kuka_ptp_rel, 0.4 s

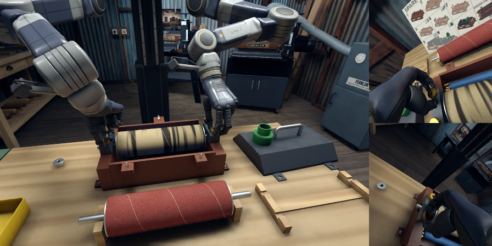R joints 16 79 -98 48 110 -106 -141, 483 -143 117, 0 -1 -100, -99 11 0, 22, tips 15 28 124, 24 66 126, 5 64 125, -10 43 56, -22 42 51. L joints 43 74 -107 109 32 -79 93, 480 155 118, 0 0 -100, -96 -27 0, 23, tips 15 -28 124, 24 -65 125, 6 -65 125, -10 -43 56, -22 -42 51. Torso joints 677. Base. Camera 931 -14 397, -86 16 -48, 18 98 0

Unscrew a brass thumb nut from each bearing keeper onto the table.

R: PTP_REL {A1 13.74, A2 -3.38, A3 4.12, A4 10.85, A5 4.16, A6 15.40, A7 31.27}
R: GRIP(26.1)
R: SET_thumb({thumb_x 0.0, thumb_y -1.3, thumb_z 0.0})
R: SET_middle({middle_x 0.0, middle_y 1.1, middle_z 0.0})
L: PTP_REL {A1 8.93, A2 11.05, A3 -7.70, A4 -2.32, A5 16.22, A6 37.75, A7 -39.79}
L: GRIP(24.6)
L: SET_middle({middle_x 0.0, middle_y -1.0, middle_z 0.0})
L: SET_ring({ring_x 0.1, ring_y 1.3, ring_z 1.8})
SET_torso({t1 2.4})
